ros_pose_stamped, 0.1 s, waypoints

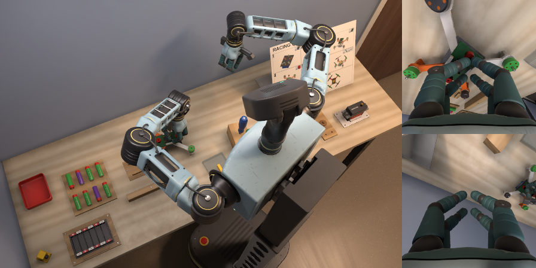R 421 -280 271, 0 0 -100, -11 99 0, 5, tips 19 -11 131, 19 10 131, -19 10 131, -19 -11 131. L 433 21 67, -2 15 -99, -98 -20 -1, 0, tips 19 10 131, 19 -5 128, -19 -10 131, -19 10 131. Base. Camera -140 521 1477, 31 -36 -88, -72 -69 3
right_pose: {position: {x: 0.4208, y: -0.2798, z: 0.2708}, orientation: {x: -0.054, y: 0.999, z: 0.000, w: 0.002}}
right_gripper: {position: 0.0051}
right_thumb: {thumb_x: 0.0189, thumb_y: -0.0108, thumb_z: 0.1308}
right_index: {index_x: 0.0186, index_y: 0.0105, index_z: 0.1311}
right_middle: {middle_x: -0.0186, middle_y: 0.0104, middle_z: 0.1310}
right_ring: {ring_x: -0.0186, ring_y: -0.0107, ring_z: 0.1311}
left_pose: {position: {x: 0.4330, y: 0.0212, z: 0.0675}, orientation: {x: -0.771, y: 0.632, z: 0.056, w: 0.053}}
left_gripper: {position: 0.0000}
left_thumb: {thumb_x: 0.0186, thumb_y: 0.0105, thumb_z: 0.1305}
left_index: {index_x: 0.0186, index_y: -0.0053, index_z: 0.1278}
left_middle: {middle_x: -0.0186, middle_y: -0.0101, middle_z: 0.1308}
left_ring: {ring_x: -0.0186, ring_y: 0.0098, ring_z: 0.1307}
base: {forward: 0.0000, left: 0.0000, turn_left: 0.000}

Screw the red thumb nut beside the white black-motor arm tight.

right_pose: {position: {x: 0.4227, y: -0.2809, z: 0.2698}, orientation: {x: -0.054, y: 0.999, z: 0.000, w: 0.001}}
right_gripper: {position: 0.0057}
right_thumb: {thumb_x: 0.0189, thumb_y: -0.0109, thumb_z: 0.1308}
right_index: {index_x: 0.0186, index_y: 0.0108, index_z: 0.1312}
right_middle: {middle_x: -0.0186, middle_y: 0.0101, middle_z: 0.1317}
right_ring: {ring_x: -0.0186, ring_y: -0.0103, ring_z: 0.1317}
left_pose: {position: {x: 0.4363, y: 0.0227, z: 0.0550}, orientation: {x: -0.700, y: 0.709, z: 0.060, w: 0.064}}
left_gripper: {position: 0.0023}
left_thumb: {thumb_x: 0.0186, thumb_y: 0.0071, thumb_z: 0.1296}
left_index: {index_x: 0.0186, index_y: -0.0057, index_z: 0.1293}
left_middle: {middle_x: -0.0186, middle_y: -0.0031, middle_z: 0.1283}
left_ring: {ring_x: -0.0186, ring_y: 0.0028, ring_z: 0.1282}
base: {forward: -0.0001, left: 0.0002, turn_left: 0.000}
